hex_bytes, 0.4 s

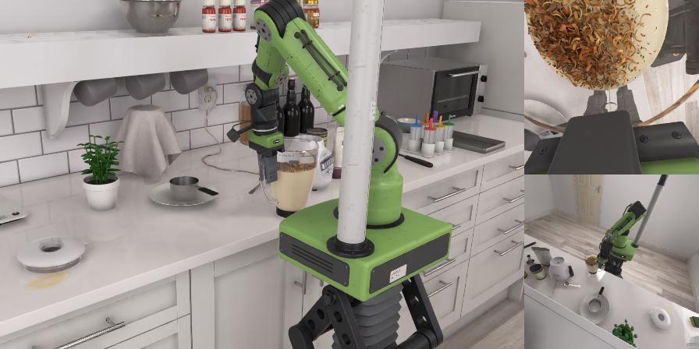R 27 474 1388, 10 99 6, 56 0 -83, 18. Camera 596, 1 32 95, 100 -2 0

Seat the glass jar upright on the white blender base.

81D800748800800800FFF
